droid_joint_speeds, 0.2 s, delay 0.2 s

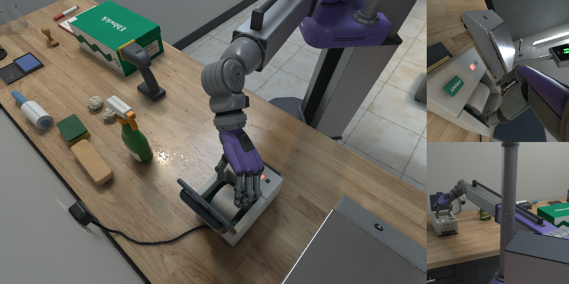R joints -56 93 292 36 -60 -95, 471 783 131, 35 35 -87, -66 75 3, 62, tips 16 9 122, 21 85 123, 4 86 123, -13 85 120, -28 86 105. Torso joints 678. Camera 511 1017 643, 0 -57 -82, -100 4 -3

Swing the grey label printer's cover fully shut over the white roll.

[0.01, 0.13, -0.022, -0.01, 0.20, 0.71, 0.37, -0.003, -0.029, 0.006, -0.001, 0.019, -0.004, 0.001, 0.004, -0.003, 0.000, 0.000, 0.000, 0.000, 0.000, 0.000, 0.000]
